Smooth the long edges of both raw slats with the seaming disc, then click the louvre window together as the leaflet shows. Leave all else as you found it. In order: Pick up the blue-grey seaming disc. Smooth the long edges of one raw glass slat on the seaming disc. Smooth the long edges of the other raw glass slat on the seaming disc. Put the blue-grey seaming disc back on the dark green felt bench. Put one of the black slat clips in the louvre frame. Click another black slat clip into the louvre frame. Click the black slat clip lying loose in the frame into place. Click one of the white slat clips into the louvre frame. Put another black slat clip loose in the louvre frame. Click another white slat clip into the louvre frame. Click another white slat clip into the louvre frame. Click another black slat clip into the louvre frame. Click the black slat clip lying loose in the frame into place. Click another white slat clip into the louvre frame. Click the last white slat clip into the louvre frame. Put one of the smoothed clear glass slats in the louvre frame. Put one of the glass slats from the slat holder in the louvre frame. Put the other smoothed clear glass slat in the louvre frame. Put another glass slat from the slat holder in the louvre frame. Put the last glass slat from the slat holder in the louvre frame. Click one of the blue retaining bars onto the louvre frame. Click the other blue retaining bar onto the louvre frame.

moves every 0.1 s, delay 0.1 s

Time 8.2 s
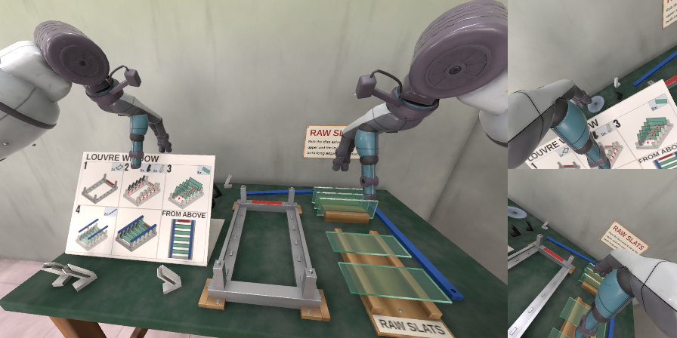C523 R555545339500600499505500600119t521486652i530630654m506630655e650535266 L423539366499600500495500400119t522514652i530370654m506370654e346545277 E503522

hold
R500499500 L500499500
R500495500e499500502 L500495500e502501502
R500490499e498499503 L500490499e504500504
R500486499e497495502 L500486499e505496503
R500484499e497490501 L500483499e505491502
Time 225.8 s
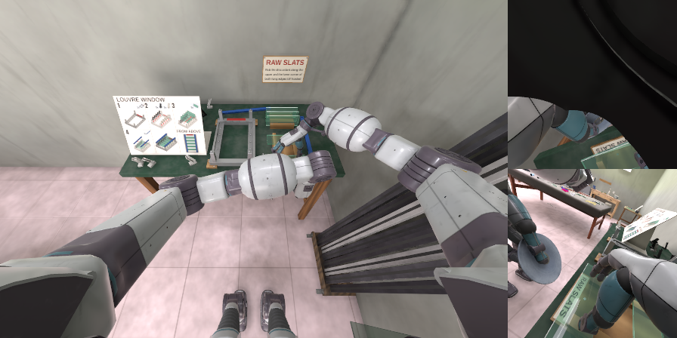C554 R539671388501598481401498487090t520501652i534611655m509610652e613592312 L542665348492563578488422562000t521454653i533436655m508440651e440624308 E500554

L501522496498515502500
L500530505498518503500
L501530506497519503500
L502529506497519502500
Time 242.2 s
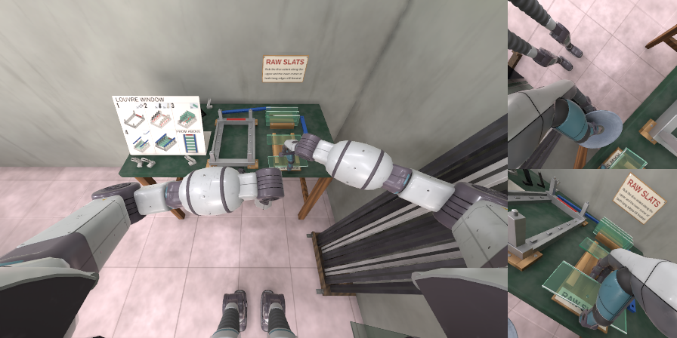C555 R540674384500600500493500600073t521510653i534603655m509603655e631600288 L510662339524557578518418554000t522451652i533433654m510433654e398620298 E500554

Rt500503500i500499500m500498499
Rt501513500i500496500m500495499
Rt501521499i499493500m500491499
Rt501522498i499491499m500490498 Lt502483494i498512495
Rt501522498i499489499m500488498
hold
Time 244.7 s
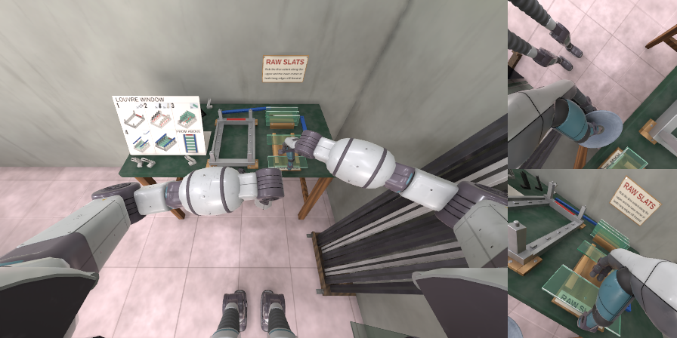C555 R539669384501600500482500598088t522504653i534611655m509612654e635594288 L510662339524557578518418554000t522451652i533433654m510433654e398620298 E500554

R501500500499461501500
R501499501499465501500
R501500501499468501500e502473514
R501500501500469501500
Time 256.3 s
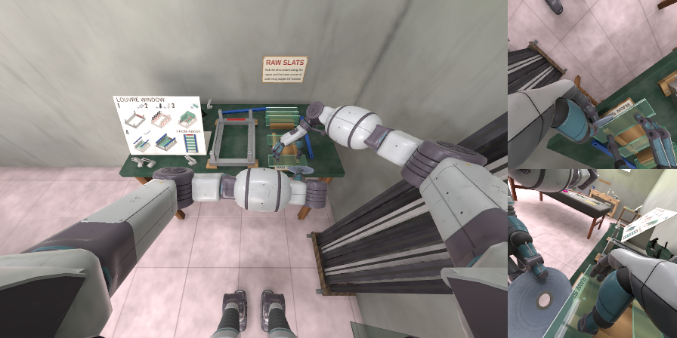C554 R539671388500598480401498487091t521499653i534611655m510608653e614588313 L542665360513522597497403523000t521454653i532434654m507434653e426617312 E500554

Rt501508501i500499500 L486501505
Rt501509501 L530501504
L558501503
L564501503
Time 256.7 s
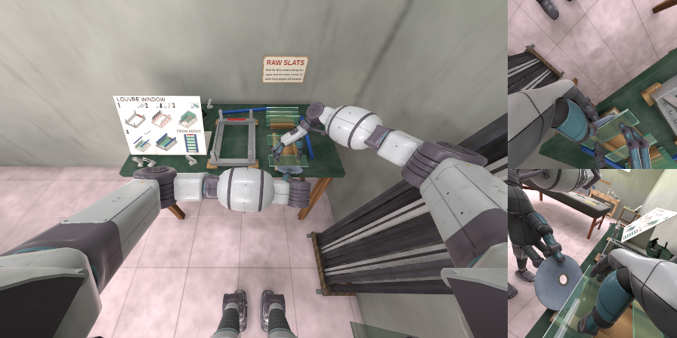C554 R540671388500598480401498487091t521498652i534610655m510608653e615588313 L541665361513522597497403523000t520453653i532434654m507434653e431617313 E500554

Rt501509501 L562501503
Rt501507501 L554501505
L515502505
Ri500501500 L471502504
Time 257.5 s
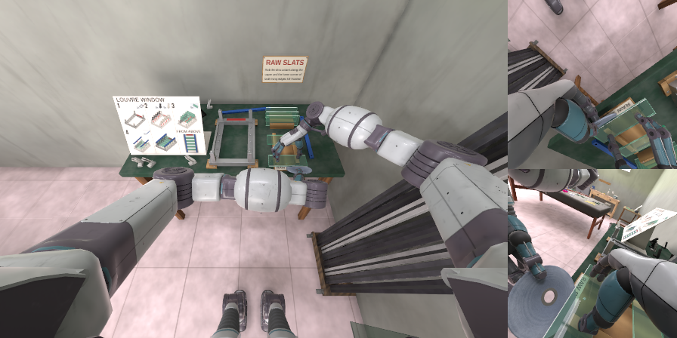C554 R539671388500598480401498487091t520499653i534611655m510608653e614588313 L542665360513522597497403523000t520453653i532434654m507434653e426617312 E500554

Rt501508501i500499500 L464502504
hold
L499501504m499512494
R504527495
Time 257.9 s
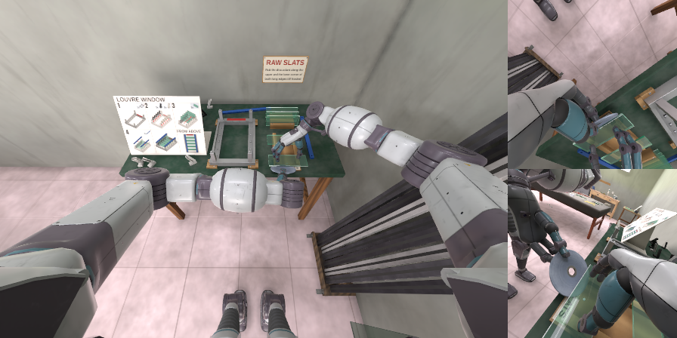C554 R539671388500598480401498488091t521499653i534611655m509608653e614588313 L530665360513522597497403523000t520453653i533434654m509433654e417616311 E500554

L503501504
Rt501506501i500501500 L522501504
L545501504
L561501504
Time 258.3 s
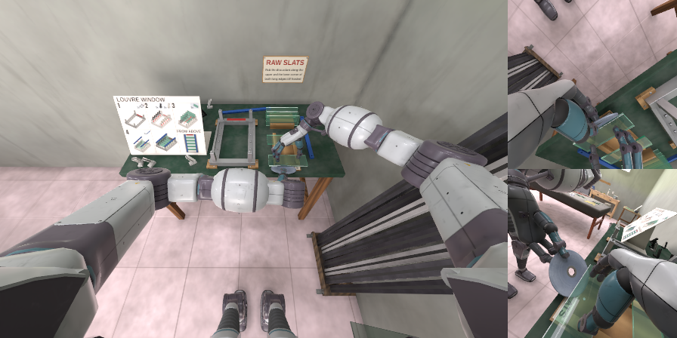C554 R540671388500598480401498488091t521498652i534611655m509608652e615588314 L535665360512522597497403522000t519453653i533434654m510433654e425617312 E500554

Rt501508501 L564502504
Rt501509501i500499500 L563502504
L556501503500501500500t505470488
L531501503495501501500
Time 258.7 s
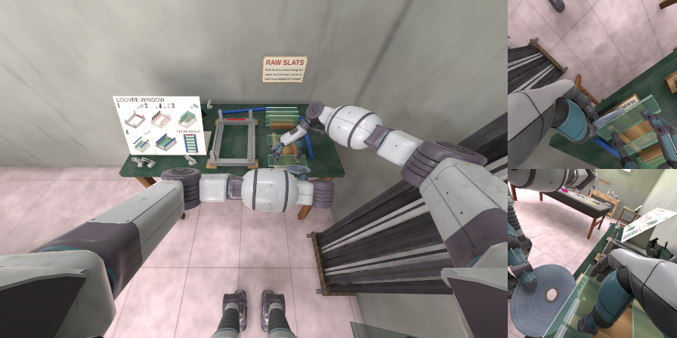C554 R539671388500598480401498487090t521499653i534611655m510609653e613588314 L556665361512522597497403522000t518453653i533434654m510433654e443619313 E500554

Rt501507501 L504500504489502502500
L487501504485502502500
Rt501506501i500501500 L483501504484502502500
L484502504484501503500
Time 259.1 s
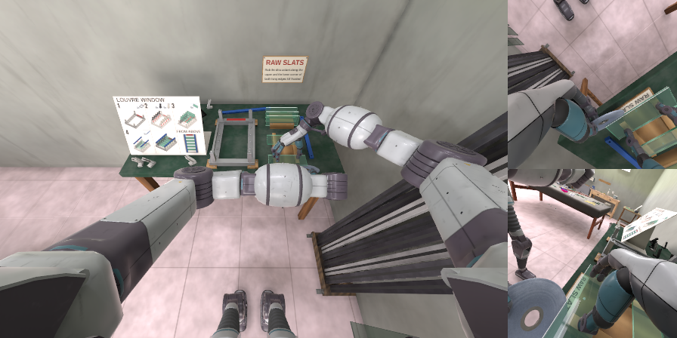C554 R539671388500598480401498487090t521500653i534610655m509609653e613588314 L562665361512534593499406535000t519452653i533434654m509433654e449617314 E500554

L486501504484501503500t506472488i497516493
Rt501506501 L486502505483501503500
L485502503484501503500
L490498488490501502500
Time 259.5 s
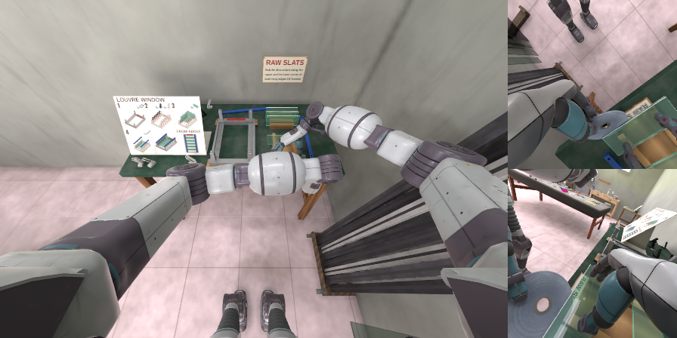C554 R539671388500598480401498488091t521499653i534611655m509609653e613588314 L557666360513554583502416555000t519451652i532433654m510433654e445616316 E500554

L495494470
Rt500507501 L498494460498501501500
L496499465499501502500
L487516483498505503500
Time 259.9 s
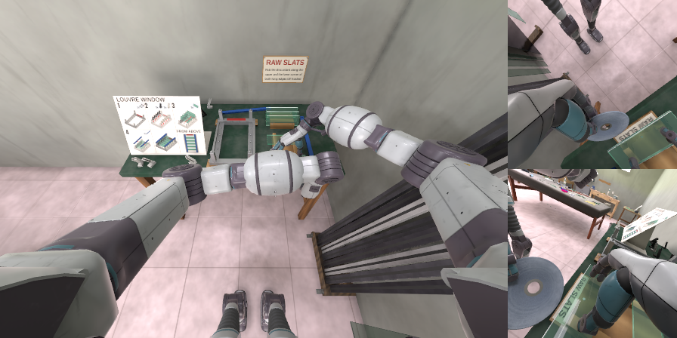C554 R539671388500598480401498487091t521499653i534611655m509609653e614588314 L554663348514562578504421562000t519450652i532433654m510432654e443617314 E500554

L478533500497510504500
Rm500502502 L472544510497512505500
L474542510497512505500t507474488m498514493
L484528507497508503500
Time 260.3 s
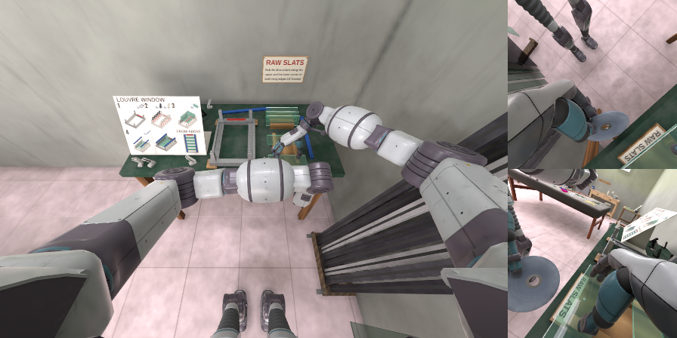C555 R539671388500598480401498488091t521499653i534611655m510609652e614588313 L546676346520565574517424562000t519450652i532433654m510433654e433618312 E500554

L494511504
hold
hold
hold
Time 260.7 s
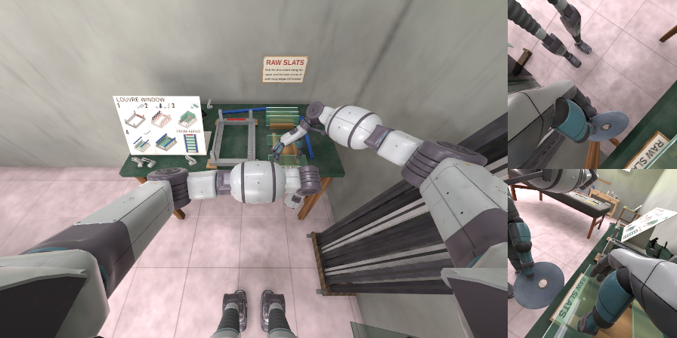C554 R539671388500598480401498488091t521499653i534611655m510609652e614588314 L543680346523566571521425563000t519450652i532433654m509433654e431618312 E500554

L501502503
L501502504
L502503505
L502504505t508474489
L502503504
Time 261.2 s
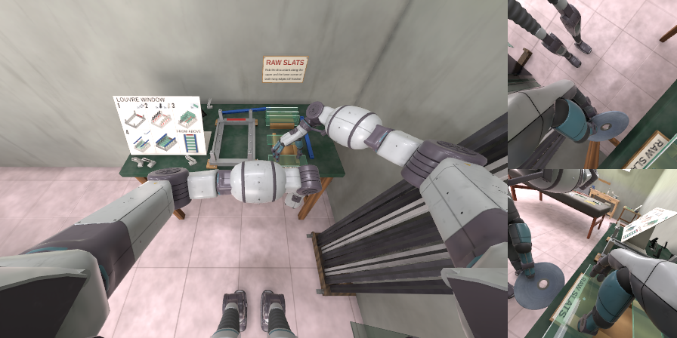C554 R539671388500598480401498488091t521499653i534611655m510609652e614588313 L543680347522566571521425563000t519450652i532433654m509433654e432618313 E500554

hold
hold
R504524495 L498501501
R504512499e498503500 L486494495502500500500t508476490i498515493m498513493
R505500503498502502500t501505501i500501500m499503502e503497499 L472485489503500500500t508478492i498514494m498512494
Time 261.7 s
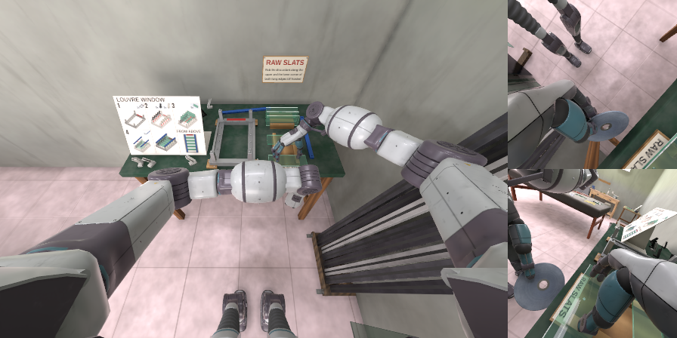C554 R539671388500598480401498488091t521499653i534611655m510609652e614588313 L543680347522566571521425563000t520450652i532433654m509433654e432618312 E500554

R504494501504504501500t501503501m500503502 L463479487504500499500t508479492
R501491497510507499500i500501500 L461477487504499499500t508480492
R500493492514508499500 L460479488504499499500i497513494m500511494
R500497490514510499500 L461482490503500499500t507480493
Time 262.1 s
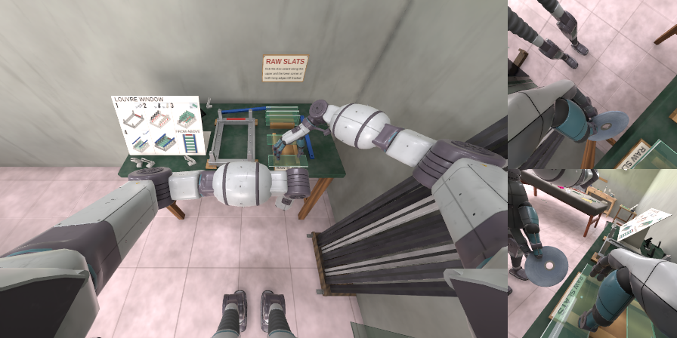C555 R540667387500599489400499494089t521503654i534612655m509613655e623584306 L528670340523562575520421558000t520451652i533434654m508433654e413614309 E500554

R500500494509519499500e529489477 L465486495503500499500
R499503497504529500500e525485481 L470489499t507481493i498512495m498510495
R500505499501534501500 L474491501502499500500
R501505498500534501500 L483495501
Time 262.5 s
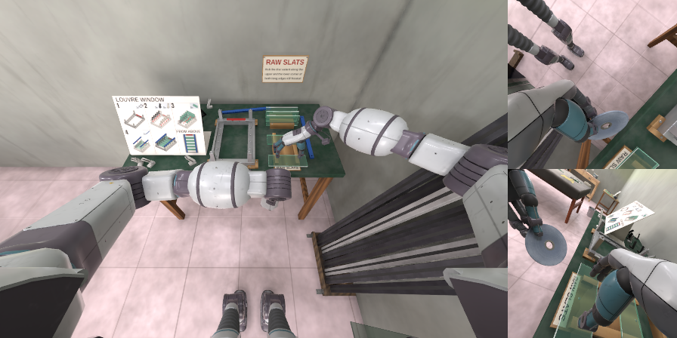C555 R540666387501600500402501519089t521503654i534612655m509613655e631580301 L515664339524558578519419555000t521451652i532434654m510433654e401611307 E500554

R500505497500533501500e513502485 L493501498
R500504497500532501500e509517481 L499503498
R499504498500532501500e504532477
R500504499500535500500e498542474
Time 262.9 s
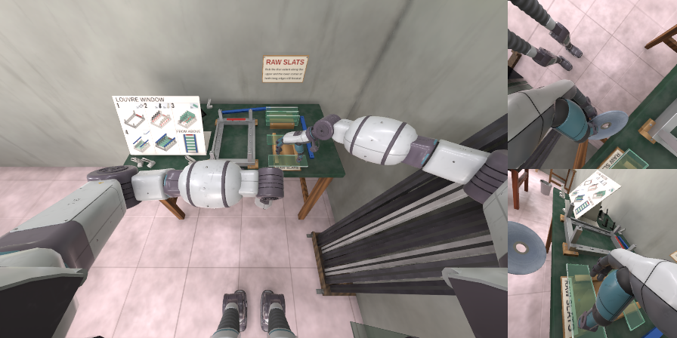C555 R540666386500600499424501565089t521503654i534612655m509613655e637584292 L510662339523557579518418554000t521451652i532434654m509433654e397609306 E500554

R500504499501537499500e493541478
R501503499501539499500
R500502499501542499500
R500504499501543499500
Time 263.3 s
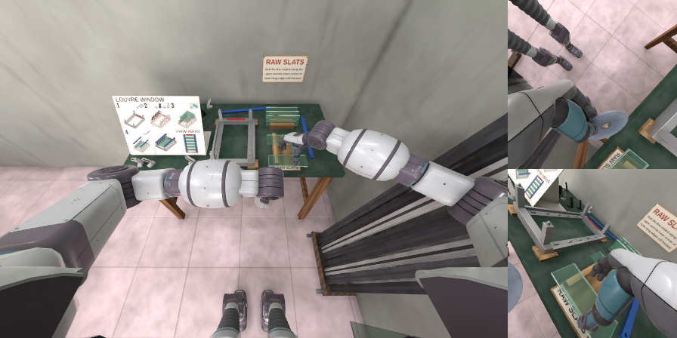C555 R540666387500600499467501594089t521503654i534612655m509613655e634598286 L510662340523557579518418554000t521451652i532434654m509433654e397609307 E500554

R499504500501529499500
R500502500501512499500
hold
hold
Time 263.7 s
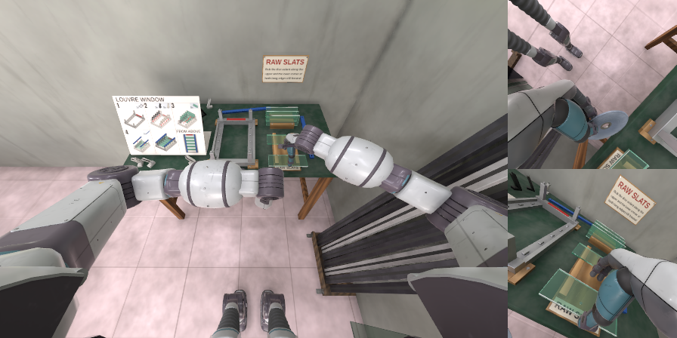C555 R540666387499600500500500600089t521503654i534612655m509613655e630604286 L511662340523557579518418554000t521451652i532434654m509433654e397610306 E500554

hold
hold
R499503499 L500501499
R499504499 L499500497
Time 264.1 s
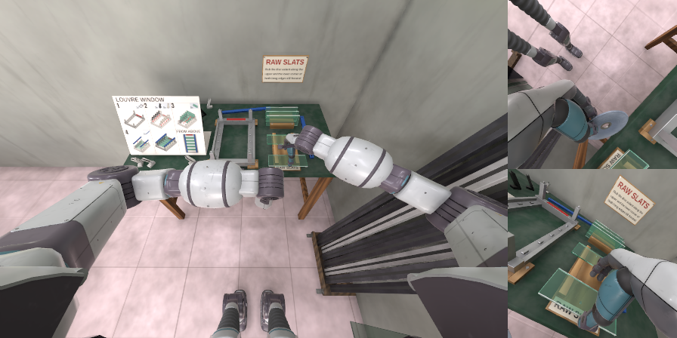C555 R540666387500600500500500600089t521503654i534612655m509613655e629604286 L510663339523557579518418554000t521451652i532434654m509433654e397610306 E500554

L499500496
hold
hold
R500502499
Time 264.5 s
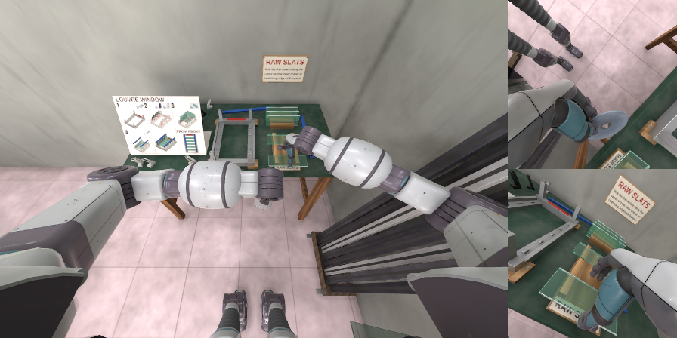C555 R540667386500600500500500600089t521503654i534612655m509613655e629604286 L510662339523557579518418554000t521451652i532434654m509433654e397610306 E500554

hold
R500506499t500501500i500498500m500497500
R500513499499500500500t500503500i500496500m500495500
R500518498e498504500
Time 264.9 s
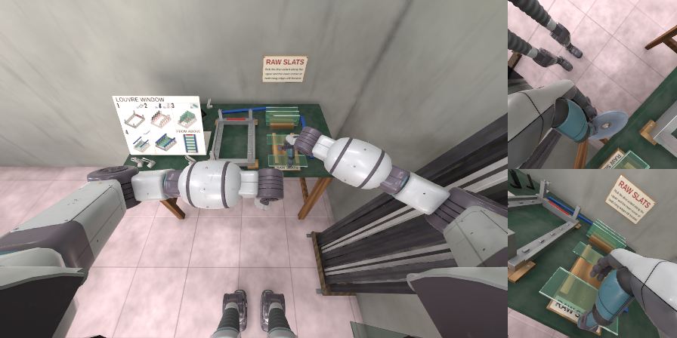C555 R540668386500600500500500600087t522504654i534611655m509611655e629604286 L510663339523557579518418554000t521451652i532434654m509433654e397610306 E500554

R499518499i500496500m500495500
R499513500t500502500i500496500m500495500
R500507500t500502500i500496500m500495500
Rt500503500i500496500m500495500
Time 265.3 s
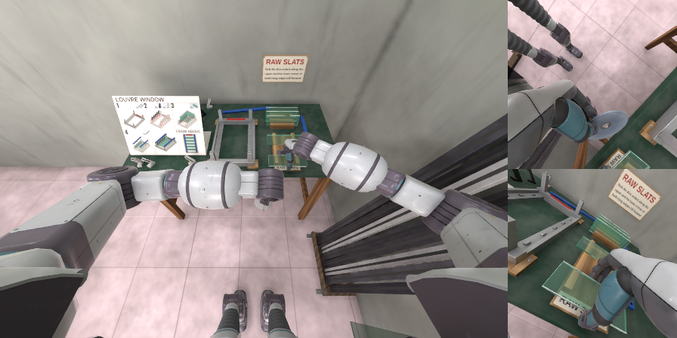C555 R540674386500600499499501600077t522507654i534605655m509604655e628606285 L510662338523557579518418554000t521451652i532434654m509433654e397610306 E500554

Ri500496500m500495500
Rt500503500i500496500m500499500
Rt500498500i500495500
Rt500502500i500499500m500497499
Rt500511500i499496500m499493499
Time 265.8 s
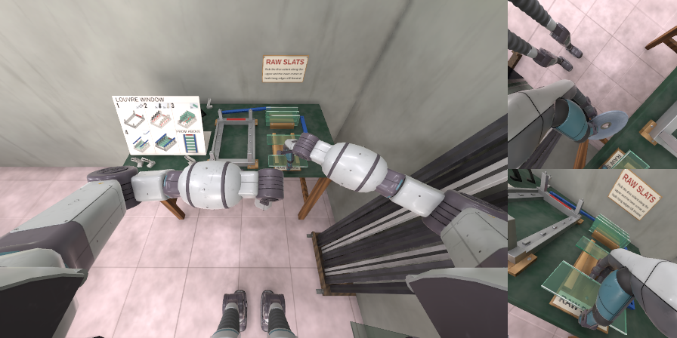C555 R540675386500600499500501600074t522508654i534601655m509602655e628606285 L510662338523557579518418554000t521451652i532434654m509433654e397610306 E500554

Rt501520499i499493499m499490498
Rt501522498i499491499m500490498 Li499511496
Rt501522498i500489499m500488498
hold
hold
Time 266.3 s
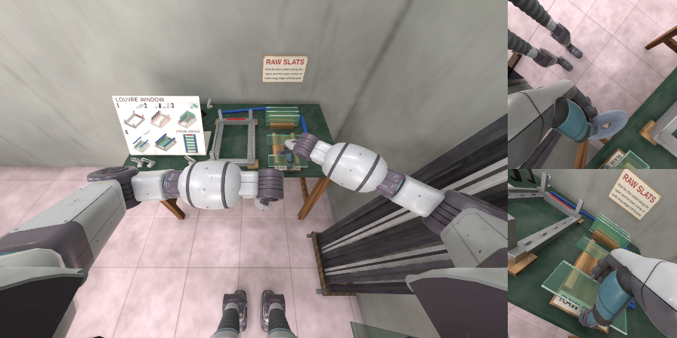C555 R540675385500600499499501600070t522511654i533601655m509600654e628606285 L510662338523557579518418554000t521451652i533433654m509433654e397610306 E500554

R500499501i499489499
R500498501
hold
hold
hold
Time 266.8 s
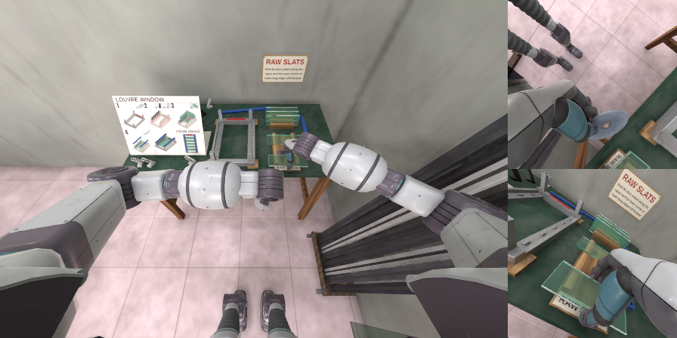C555 R540674386500600499500501600070t522510653i534600655m509600655e628606285 L510662338523557579518418554000t522452652i534433654m509433654e397610306 E500554

R499496513 Li497512495
R499493527
R498497533
R499504528500499500500t500517499i499492499m500491498
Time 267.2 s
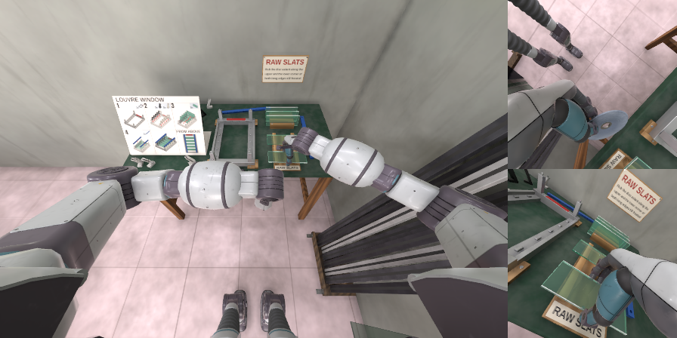C555 R539673394500600499500501600070t522510653i534600655m509600655e624606290 L510662338523557579518418554000t522452652i533433654m509433654e397610306 E500554

R499506516t500506500i500497500m500497500
Rt500499500i500501500m500501500
R500499499501500500500
Ri500501500m500501500
